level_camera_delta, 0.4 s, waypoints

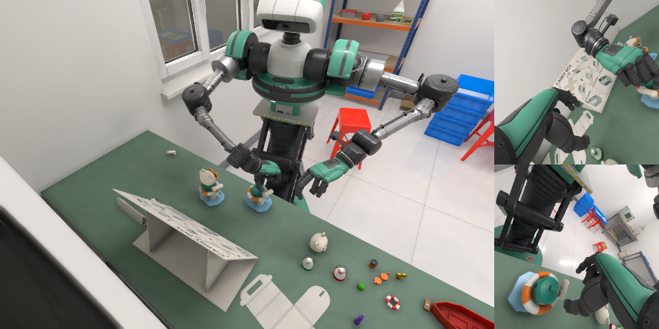R 62 670 605, 12 99 -11, 81 -3 58, 38, tips 14 10 124, 15 83 125, 6 43 74, -10 41 65, -21 40 59. L 179 576 478, -28 92 -26, 89 35 29, 60, tips 15 -9 124, 24 -84 125, 6 -84 125, -10 -40 66, -21 -39 60. Base. Camera 1619, -2 68 73, 100 2 0

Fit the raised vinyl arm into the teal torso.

R498495502501501499499t500503500i500497500m500500500r500499501l500500500 L500500500t500500500i500500500m501499500r500500500l499500500 B500500500
